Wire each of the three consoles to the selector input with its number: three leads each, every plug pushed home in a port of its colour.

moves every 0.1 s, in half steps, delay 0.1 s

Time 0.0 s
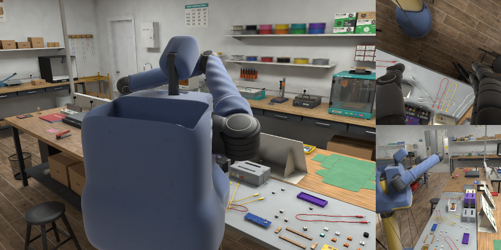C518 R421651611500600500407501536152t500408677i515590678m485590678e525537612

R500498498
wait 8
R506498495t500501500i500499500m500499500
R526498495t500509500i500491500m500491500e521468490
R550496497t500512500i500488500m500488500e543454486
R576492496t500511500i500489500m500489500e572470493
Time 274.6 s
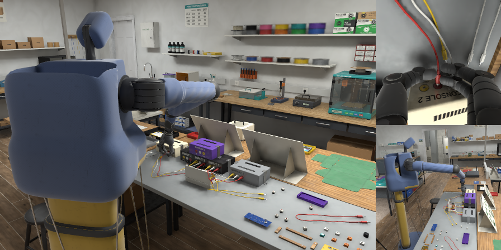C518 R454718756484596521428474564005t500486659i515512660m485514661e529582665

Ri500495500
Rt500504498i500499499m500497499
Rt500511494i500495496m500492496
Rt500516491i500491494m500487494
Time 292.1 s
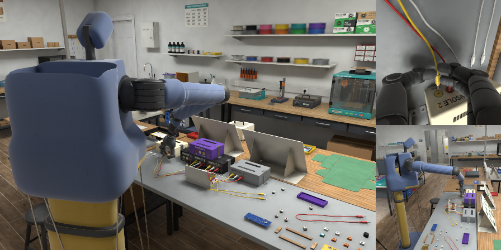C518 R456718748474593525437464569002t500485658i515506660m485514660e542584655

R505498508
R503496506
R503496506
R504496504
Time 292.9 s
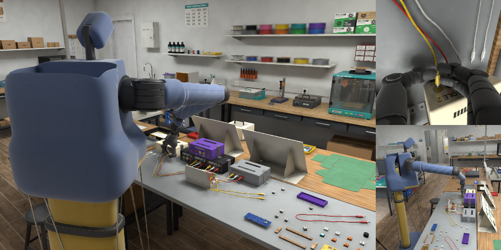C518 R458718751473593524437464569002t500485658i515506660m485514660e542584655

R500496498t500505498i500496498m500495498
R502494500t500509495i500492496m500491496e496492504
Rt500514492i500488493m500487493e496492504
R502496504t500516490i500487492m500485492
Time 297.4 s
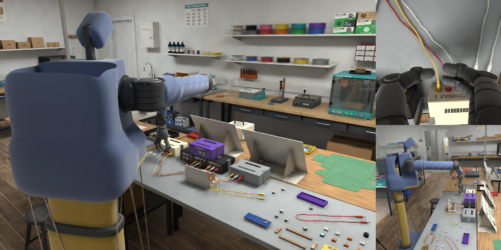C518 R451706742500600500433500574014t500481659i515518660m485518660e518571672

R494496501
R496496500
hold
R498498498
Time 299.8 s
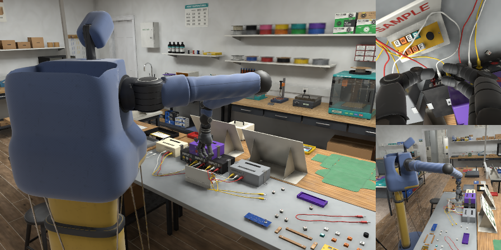C518 R530694678500600500456499590014t500481659i515518660m485518660e587560598

R591498423500510498500
R591496423500512498500
R591496423498512500500
R591498423498510500500
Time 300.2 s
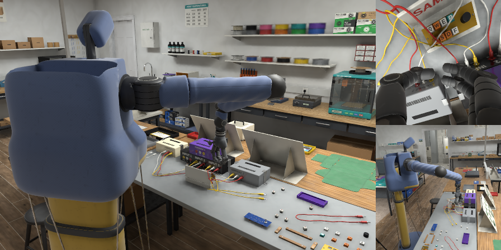C518 R551694661500600500463499593014t500481659i515518660m485518660e594562573

R591498423500510498500
R591498423500512498500
R591498423500512498500
R591498423500510498500
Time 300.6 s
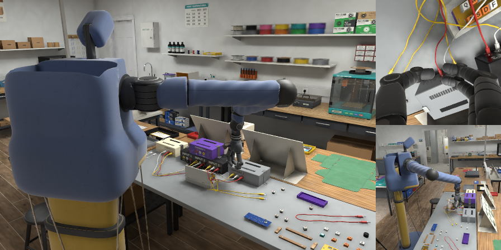C518 R571694644500600501471499596014t500481659i515518660m485518660e597564548

R593500422500510500500
R591500423498510500500
R591500425498512498500e492514418
R591500425500512498500e490514423
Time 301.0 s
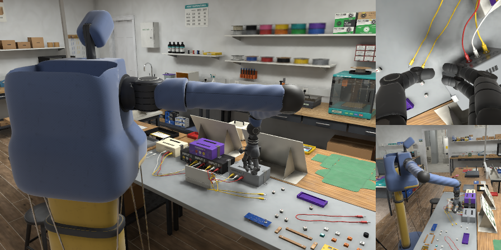C518 R592695627500600500479500598014t500481659i515518660m485518660e596566528

R591500423500510498500
R591500423500510498500
R591504423500512498500
R591504423500512498500
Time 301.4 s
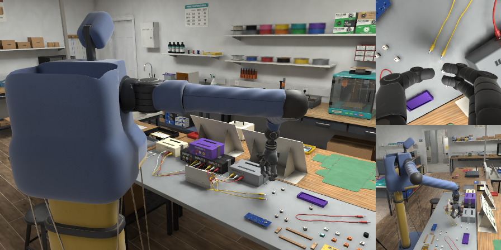C518 R613696610500600500487500599014t500481659i515518660m485518660e593566512

R589504423500510498500
R591504423500510498500
R591504423500510498500
R591506423500510498500
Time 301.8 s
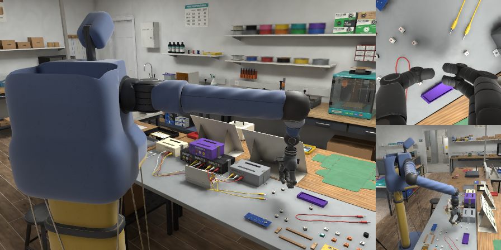C518 R634698593500600500495500600014t500481659i515518660m485518660e591565504

R589506425500512498500
R589508423500512498500
R591510423500510498500
R591512423500508498500
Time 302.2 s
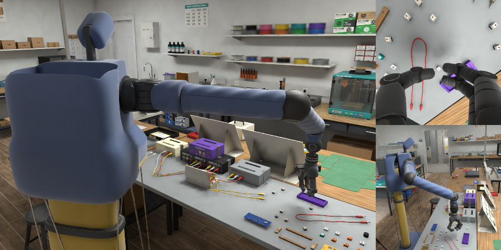C518 R655701577499600500503500600014t500481659i515518660m485518660e590564503

R589514423500508498500e504534520
R589518423500510498500e507544527
R600524416500510496500
R611536404498510498500
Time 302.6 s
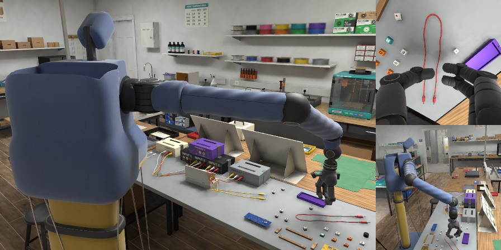C518 R672705562499600500509500600014t500481659i515518660m485518660e591569506

R578538436
R539532470500500496500
R513516485
hold
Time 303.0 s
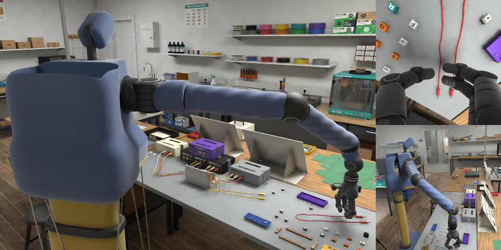C518 R685713552499600500511500599014t500481659i515518660m485518660e594569517

R494494497
hold
R500498500
R518506500502500500500
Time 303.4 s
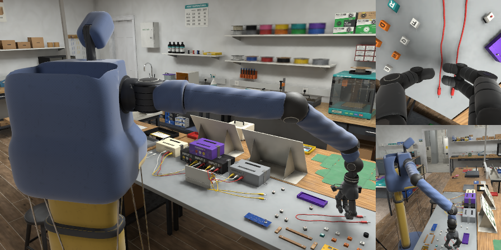C518 R685713552500600500511500599014t500481659i515518660m485518660e594569518

R538512498504500500500
R542510498504500498500
R536506498504500498500
R532504497504500498500
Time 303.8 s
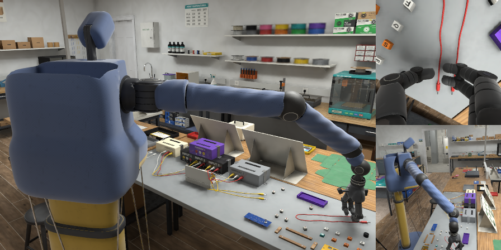C518 R695717552500600503511497599014t500481659i515518660m485518660e596571531

R528502495504500498500
R522502498504500498500
R516504498504500498500
R514504499
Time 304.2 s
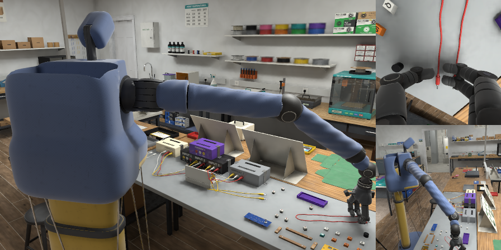C518 R701720552500600505511495599014t500481659i515518660m485518660e596576539

R514504499504500496500
R512504499
R508506497
R498512500
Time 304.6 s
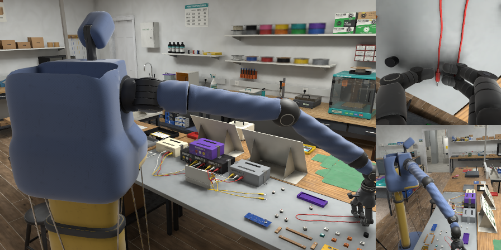C518 R705723552500600506511494599014t500481659i515518660m485518660e595583542

R494510499
R492500499
hold
R492498503500500500500t500499500m500500501
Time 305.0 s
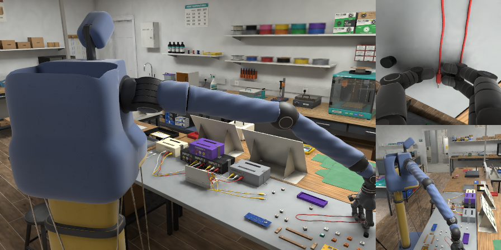C518 R705725551501600507511493599013t500482658i515518660m485517659e595585542

hold
hold
R492496503m500501502
Rt500499501
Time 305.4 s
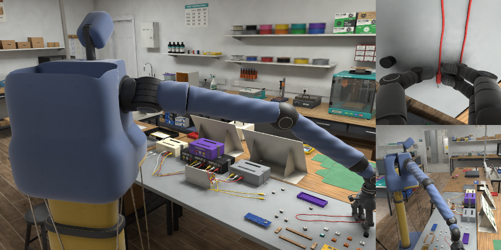C518 R705725551501600508511492599014t500481658i515518660m485517660e595585542

R492500503
hold
hold
hold
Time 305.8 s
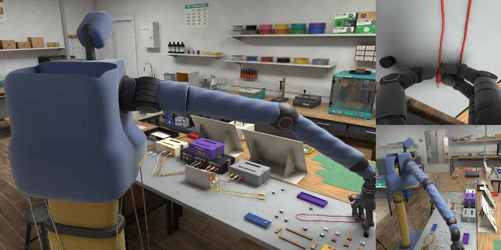C518 R705725551501600508511492599014t500481658i515518660m485518660e595586542

Rt500498502
R490500503
hold
R488498503t500504501i500495500m500495500
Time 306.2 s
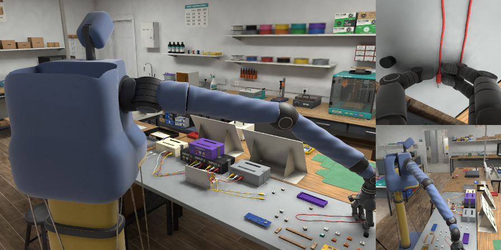C518 R705725551502600508511492599013t500482658i515518660m485518660e595586542

hold
Rm500495500
Rt500503501i500495500m500499500
Rt500497501i500495500m500501500
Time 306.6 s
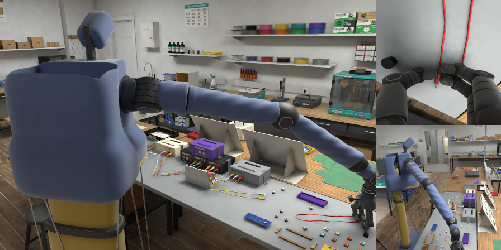C518 R705725551501600507511493599005t500485658i515513660m485514660e595585542

Ri500495500
Ri500495500
R490496505i500495500
Ri500495500
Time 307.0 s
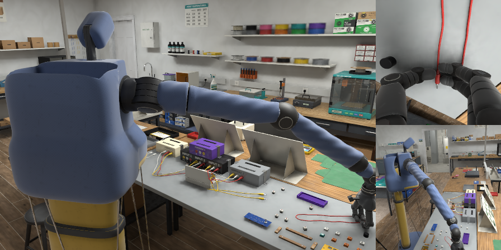C518 R705725551501600507511493599005t500483657i515508660m485515660e595585543

Ri500495500
Rt500501501i500500499m500498500
Rt500503500i500499499m500497499
R490494503
